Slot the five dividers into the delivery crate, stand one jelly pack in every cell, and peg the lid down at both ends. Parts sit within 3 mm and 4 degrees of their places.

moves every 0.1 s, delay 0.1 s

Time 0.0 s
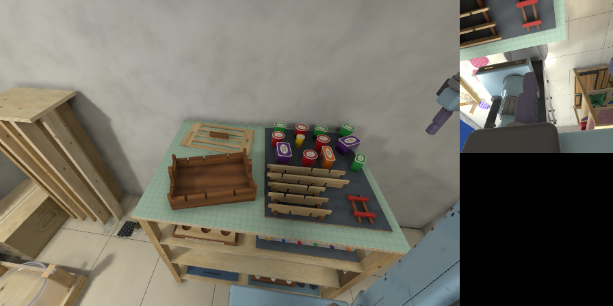C543 R608564336500600500599500486072e560520271

hold
R500498500
R500493500e500493500
R500487500e500485500
R500481500e500480500
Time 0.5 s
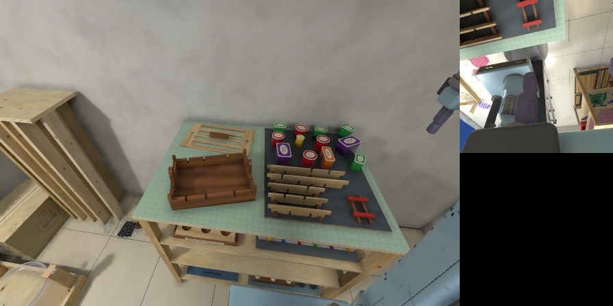C543 R608563336500600500599500486072e560521271

R500476500e500480500
R500473500e500480500
R500477500e500480500
R500480500e500480500
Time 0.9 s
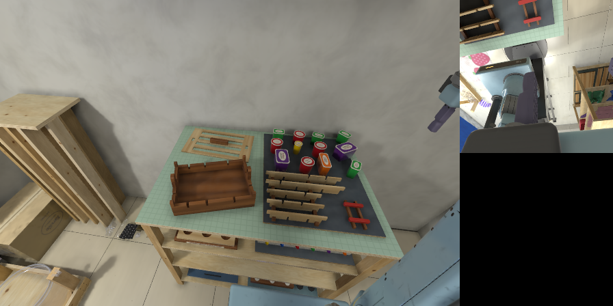C543 R608562336500600500599500486072e560521271

R500482500e500480500
R500481500e500480500
R500480500e500479500
R500478500e500479500
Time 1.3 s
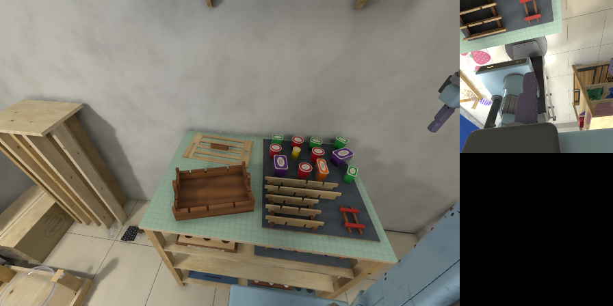C543 R608562336500600500599500486072e560521271

R500479500e500479500
R500480500e500479500
R500479500e500479500
R500480500e500479500
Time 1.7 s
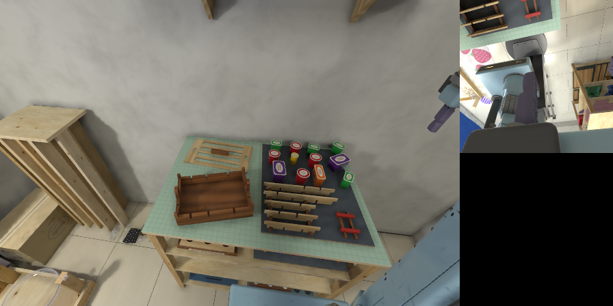C543 R608562336500600500599500486072e560521271

R500483500e500479500
R500488500e500481499
hold
hold
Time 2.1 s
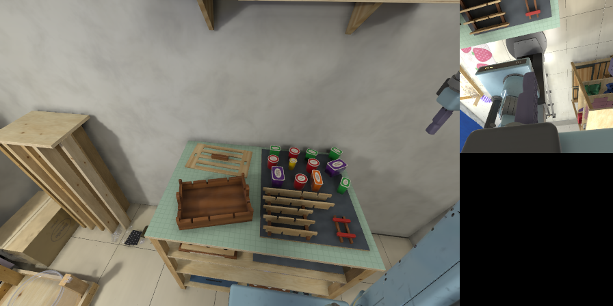C543 R608564336500600500599500486072e560520271

hold
hold
R500499500
R500500500500501500460
R494509500500504500460
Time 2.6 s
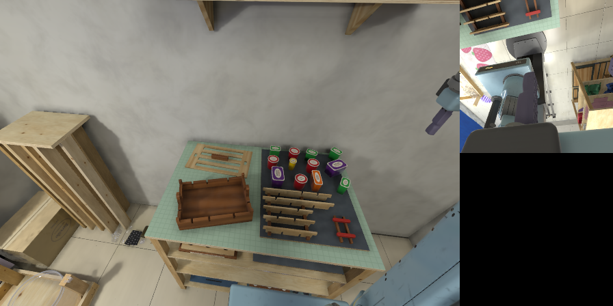C543 R608564336500600500599500486072e560520271

R487519500500509500460
R480528500500513500460
R477535500500516500471
R475537500500518500500
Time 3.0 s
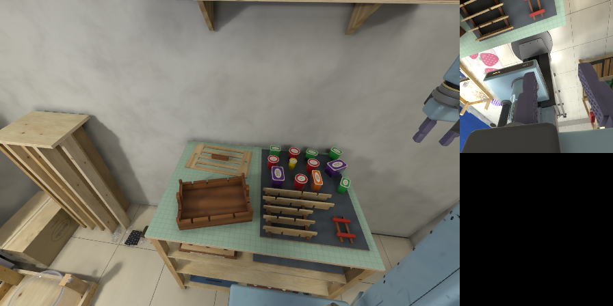C543 R603571336500600500597500474035e558519269

R474537500500518500500
R474537500500518500500
R474538500500518500500
R475537500500518500500
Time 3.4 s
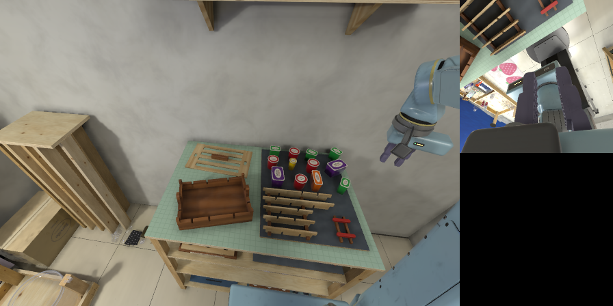C543 R592588336500600500586500449020e554518267

R475537500500518500500
R475538500500518500500
R475538500500518500500
R475537500500518500500
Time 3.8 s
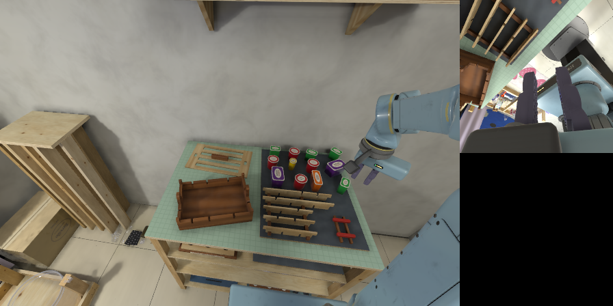C543 R581605336500600500569500428020e553518269

R474538500500519500500
R474537500500519500500
R474537499500518500500
R475537499500518500500
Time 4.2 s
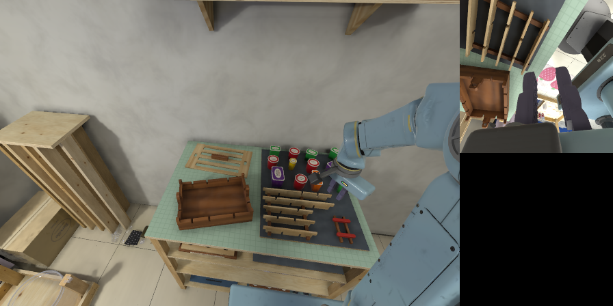C543 R570621336500600500547500412020e554520275

R475538500500518500500
R475538500500518500500
R475538500500518500500
R475537500501518500500
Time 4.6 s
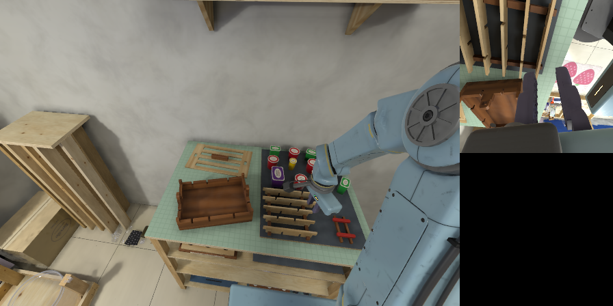C543 R559638336500600500522500402020e553523287

R475537500500518500500
R478532499500516500500
R482527500500513500500
R488518500500509500500
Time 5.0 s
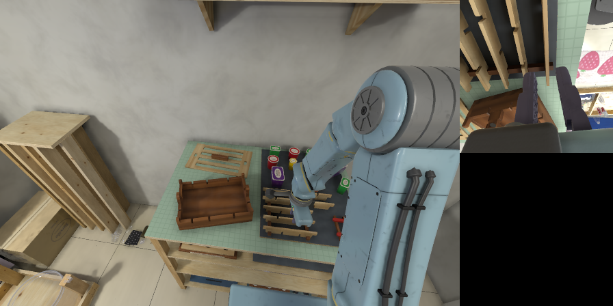C543 R549654336501600500496500400020e547530301

R493511500500505501500
R497505499
hold
hold
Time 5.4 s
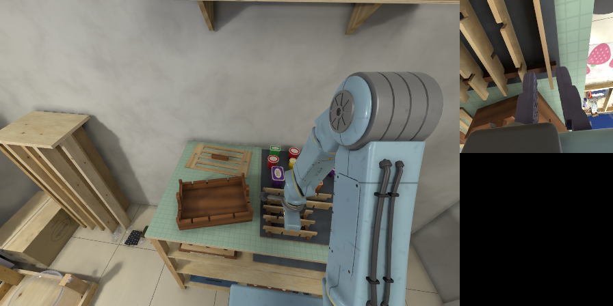C543 R545659337500600500487500401020e545533307

hold
R506506508
R512512516500501499500
R516517521
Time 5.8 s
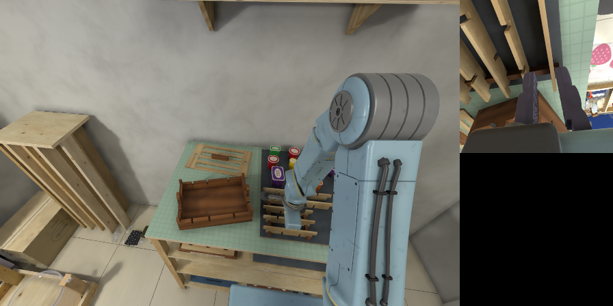C543 R547661339500600500487500401020e546534308

R515519520
R510520512
R504519504
R501515498
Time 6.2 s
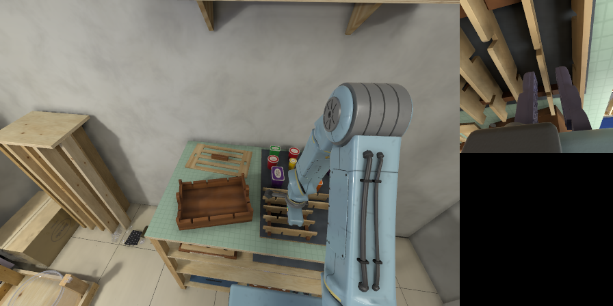C543 R552669345500600499486499401020e549541317

R500510496
R500505496
hold
R500500500
